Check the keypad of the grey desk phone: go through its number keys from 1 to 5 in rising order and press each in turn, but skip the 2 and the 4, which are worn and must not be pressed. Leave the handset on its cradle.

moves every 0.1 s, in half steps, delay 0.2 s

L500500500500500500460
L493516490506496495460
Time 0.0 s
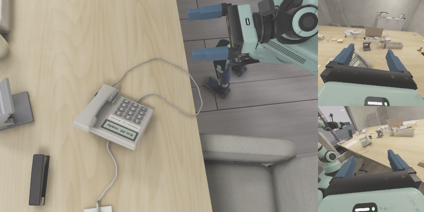C573 R579665503443514419420512559094e662623505 L530644333402519494496509599094e627604393

L481540471514488488460
L469568455521480478460
L463588443527474473460
L461598442527472470486
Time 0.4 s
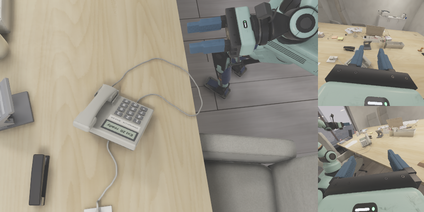C573 R579665503442514419420512559094e662623505 L528647331403522492493506600027e626604392

L463604443527470470500
L466608448525468469500
L467610451524466468500
L469612455521464468500
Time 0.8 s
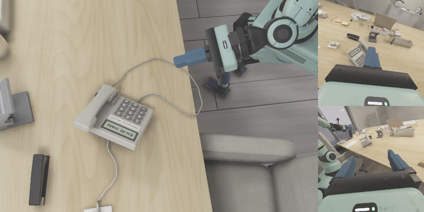C573 R579665503443514419420512559094e662623505 L523661322409538483479494598000e618604386

L471612459519462467500
L476612462516462467500
L478612466514460468500
L478610469510460470500
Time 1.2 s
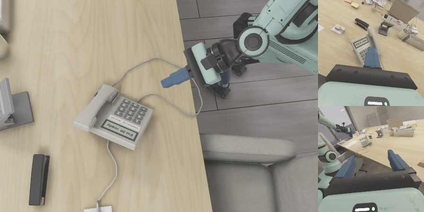C573 R579665503442514419420512559094e662623505 L518678315422556472460488591000e608606378

L479610475504458471500
L480606480501456471500
L482602487496456472500
L483594493491456476500
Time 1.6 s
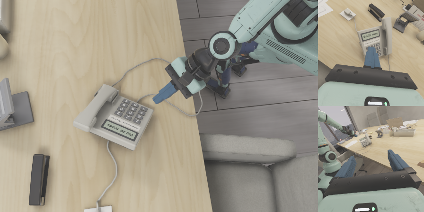C573 R579665503442514419420512559094e662623505 L514695311439569461440492580000e599609371

L484586498484456478500
L482576504479456482500e423554466
L481568513473458486500
L481554519471462489500
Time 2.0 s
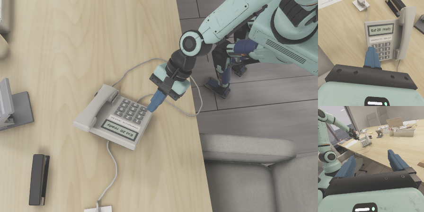C573 R579665503442514419420512559094e662623505 L512710309459574446423504564000e587615365

L482542524469466492500
L485528524472474497500
L487518521478482499500
L492508511
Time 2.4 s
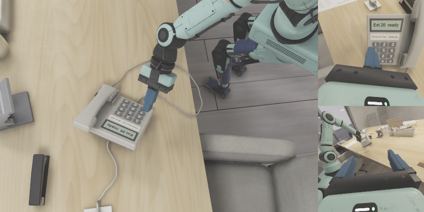C573 R579665503442514419420512559094e662623505 L509719312476566429413517545000e576624362

L493500502493494500500
L497496498
hold
hold
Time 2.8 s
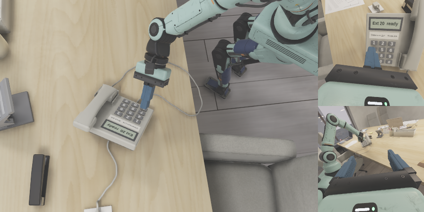C573 R579665503442514419420512559094e662623505 L507720314481561423410521538000e570629362

hold
L481500469
L463502443
L460510433499500502500
L467520446
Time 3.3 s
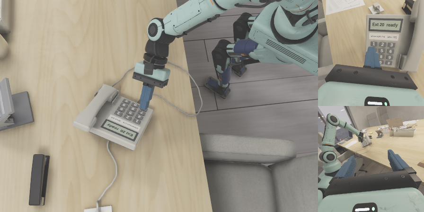C573 R579665503443514419420512559094e662623505 L506720312481560423410521538000e570630362

L484522468
L493518482
L496512492
L498508496
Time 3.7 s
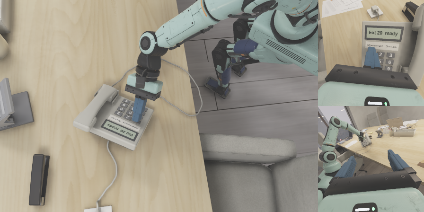C573 R579665503443514419420512559094e662623505 L501722304481560422410520538000e566635359

hold
L498504499
hold
L498504499498500499500
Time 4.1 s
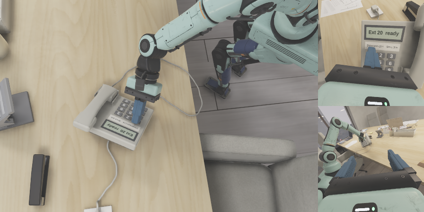C573 R579665503443514419420512559094e662623505 L501723303481560422410520538000e566636358

L498504499
hold
hold
L500504500
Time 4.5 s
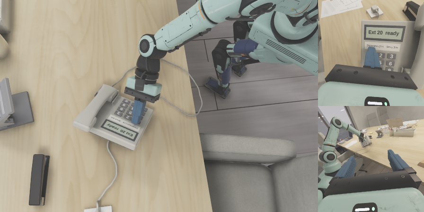C573 R579665503443514419420512559094e662623505 L501724303481559422410521538000e565636358

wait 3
L503488510
L502476521
L471470536
L435476544
L416492540
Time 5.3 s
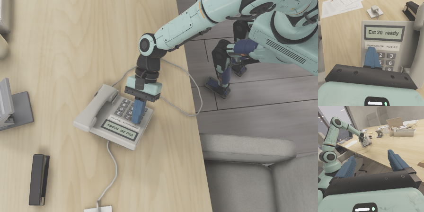C573 R579665503443514419420512559094e662623505 L501723304481559422410521538000e566636359

L417508529
L443518510
L465522497
L484518491
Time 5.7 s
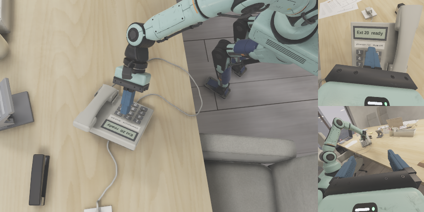C573 R579665503443514419420512559094e662623505 L491720310481560422410521538000e562640361

L493512492
L496508495
hold
L498504499
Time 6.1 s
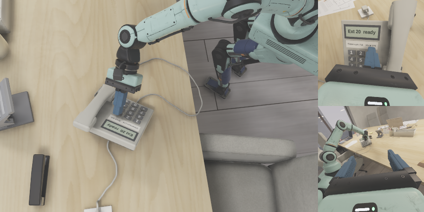C573 R579665503442514419420512559094e662623505 L487723309482560422410521538000e559644360

L498504499
L498504499
hold
hold
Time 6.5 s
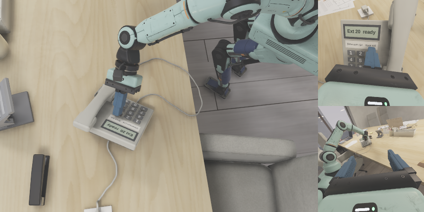C573 R579665503443514419420512559094e662623505 L487724309481560422410521538000e558645360

L503488510
L510476517
L532480524
L551492522e527460500
L558512513
L547526500
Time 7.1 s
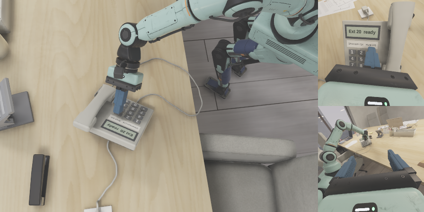C573 R579665503443514419420512559094e662623505 L488721311481560422410521538000e560642361

L527530490500500500500
L512530487
L501522488
hold
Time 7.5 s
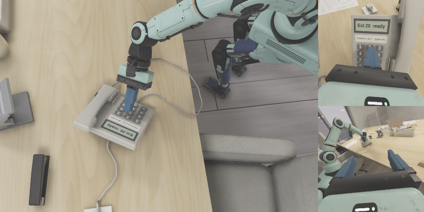C573 R579665503443514419420512559094e662623505 L496724312481559422410521538000e562639360

L499508494
L500504497
L500504497
L500504497
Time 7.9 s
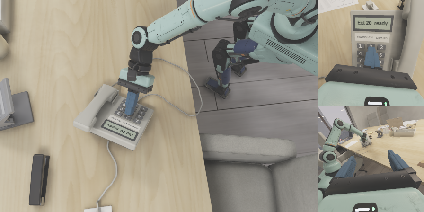C573 R579665503443514419420512559094e662623505 L496727311481560422410521538000e562640359

L500504497
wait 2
L506486509
L509466524500500500540
L518438550500500500540
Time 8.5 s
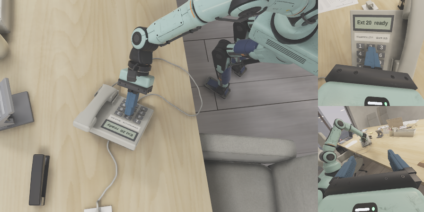C573 R579665503443514419420512559094e662623505 L496727311481559422410521538000e561641359

L524414575500500500540
L528402590500500500540
L532398595500500500540
L530402591500500500518
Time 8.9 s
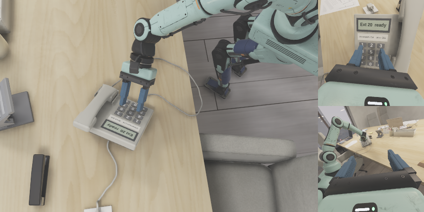C573 R579665503443514419420512559094e662623505 L498720316481559422410521538047e565635362

L527412582
L519438559
hold
L505486514
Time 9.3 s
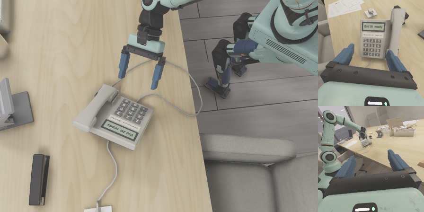C573 R579665503443514419420512559094e662623505 L502705330480559422410520538094e573625368

hold
hold
hold
hold
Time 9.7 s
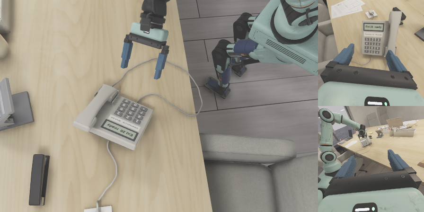C573 R579665503443514419420512559094e662623505 L504701334481559422410521538094e575622369

hold
hold
hold
hold
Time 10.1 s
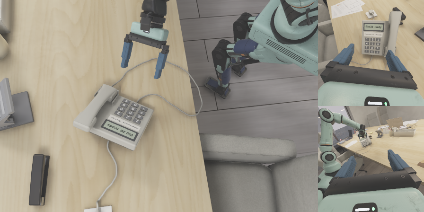C573 R579665503443514419420512559094e662623505 L504701334481559422410521538094e575622369

hold
hold
hold
hold
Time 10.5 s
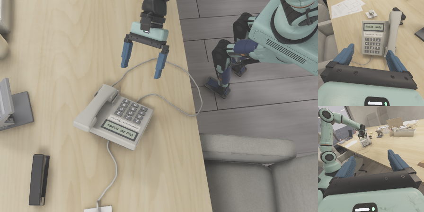C573 R579665503443514419420512559094e662623505 L504701334481559422410521538094e575622369

done
